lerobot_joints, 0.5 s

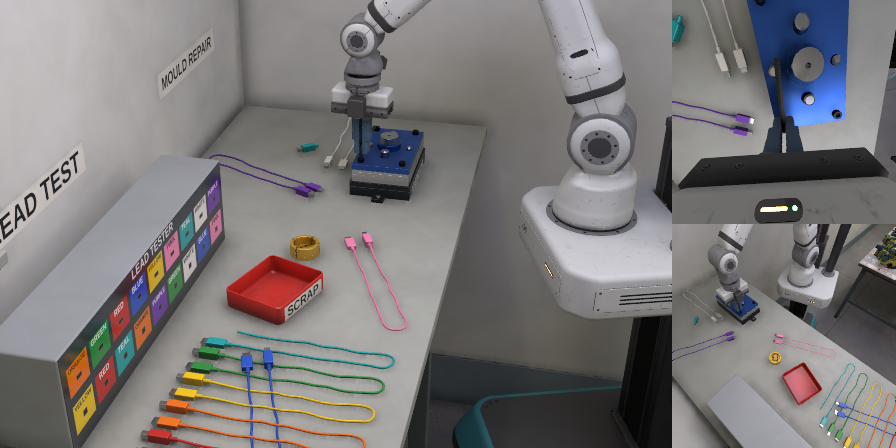R joints 24 17 117 0 46 91, 466 -182 96, 0 0 -100, -91 42 0, 5. Torso joints 427. Camera 700 1520 881, -9 -87 -49, -99 11 -1
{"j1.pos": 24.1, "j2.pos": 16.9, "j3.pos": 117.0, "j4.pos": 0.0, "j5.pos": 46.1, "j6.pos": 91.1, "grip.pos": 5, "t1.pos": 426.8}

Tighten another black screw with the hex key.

{"j1.pos": 23.8, "j2.pos": 16.5, "j3.pos": 117.8, "j4.pos": 0.3, "j5.pos": 45.7, "j6.pos": 137.1, "grip.pos": 0, "t1.pos": 426.7}
